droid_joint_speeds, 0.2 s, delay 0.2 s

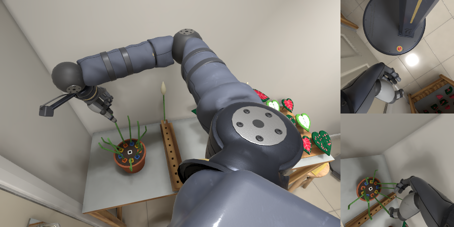R joints 86 48 -91 109 65 -101 69, 487 -263 1187, -42 -22 -88, 88 -32 -34, 48, tips 15 16 124, 24 78 125, 6 79 125, -10 40 66, -21 39 60. L joints -6 10 -97 13 36 -14 18, -96 308 594, -61 52 -59, -40 44 80, 21, tips 15 -29 124, 21 -64 125, 4 -65 125, -12 -65 122, -28 -67 109. Torso joints 927. Base. Head -56 49. Camera 94 -65 1636, 37 -55 -75, -83 -56 0

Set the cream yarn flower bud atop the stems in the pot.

[-0.09, 0.39, 0.09, 0.00, -0.03, 0.13, 0.74, 0.69, -0.001, 0.007, 0.000, 0.000, -0.009, 0.000, 0.000, -0.014, -0.002, -0.002, 0.000, 0.005, 0.000, 0.000, 0.000, 0.00, -0.01, 0.00, -0.02, 0.03, 0.01, -0.03, 0.78, 0.000, 0.000, 0.000, 0.000, 0.000, 0.000, 0.000, 0.000, 0.000, 0.000, 0.000, 0.000, 0.000, 0.000, 0.000, 0.001, 0.000, 0.000, 0.00, 0.00, 0.00]
